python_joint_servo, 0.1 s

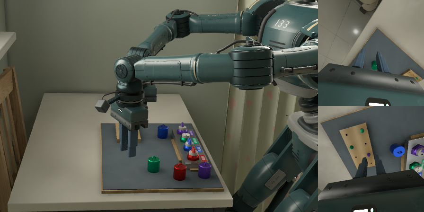R joints 84 28 -99 88 -94 79 -29, 489 -107 65, -1 0 -100, -100 1 1, 22. L joints 94 36 -105 80 -84 78 -113, 541 210 116, 0 0 -100, 41 -91 0, 31. Torso joints 353. Base. Camera 625 1305 622, -13 -93 -33, -99 12 5
right.servo_j([1.467, 0.480, -1.723, 1.532, -1.646, 1.375, -0.499])
right.gripper.move(0.022)
left.servo_j([1.646, 0.628, -1.830, 1.395, -1.473, 1.370, -1.968])
left.gripper.move(0.031)
torso.move(0.353)
base.move(0.000, 0.000, 0.000)

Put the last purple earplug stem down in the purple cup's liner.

right.servo_j([1.460, 0.472, -1.725, 1.508, -1.655, 1.365, -0.513])
